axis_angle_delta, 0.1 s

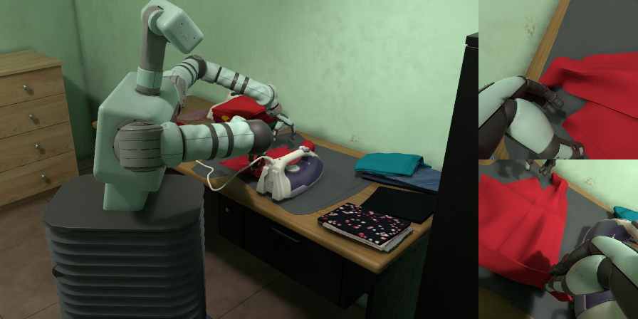R 352 285 53, -16 14 -98, 86 50 -7, 0, tips 12 36 105, 19 45 106, 4 40 105. L 471 555 49, -14 -3 -99, -95 -27 14, 50, tips 12 -8 105, 18 -71 105, 3 -70 106. Camera 331 -1213 788, -2 91 -42, 100 2 -1

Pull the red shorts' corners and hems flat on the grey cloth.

right position: 0.0 0.0 0.0; thumb: 0.7 4.4 -3.1; index: -0.5 -3.3 -2.0; middle: 0.1 -1.2 -0.8
left position: 0.0 -0.4 0.0; rotation: -0.92 0.24 -0.31 0.3; gripper: 5.0; thumb: 0.0 0.0 0.0; index: 0.0 0.0 0.0; middle: 0.0 0.0 0.1
